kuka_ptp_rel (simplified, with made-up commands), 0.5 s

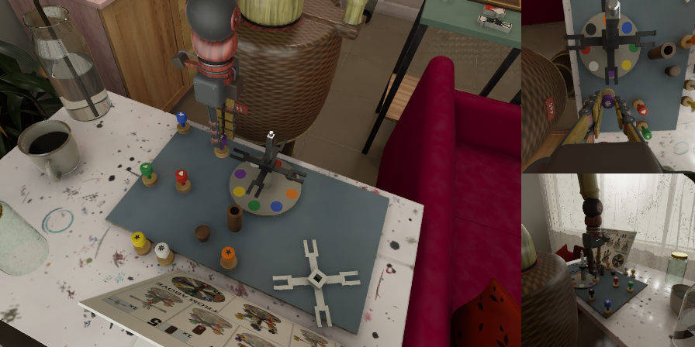R joints -8 5 38 126 0 11 -87, 354 44 127, 0 0 -100, 100 7 0, 24. Torso joints 262. Camera 783 330 680, -55 -23 -80, -45 89 5

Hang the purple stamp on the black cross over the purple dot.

PTP_REL {A1 -1.64, A2 0.73, A3 -0.10, A4 -1.04, A5 -0.71, A6 0.49, A7 -1.71}
GRIP(19.6)
